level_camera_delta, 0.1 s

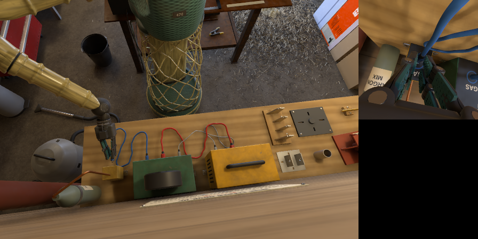R -328 899 149, 10 56 -82, 99 0 12, 14. Camera 974, 0 94 34, 100 0 0

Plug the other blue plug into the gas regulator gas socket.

R503501499500500500486
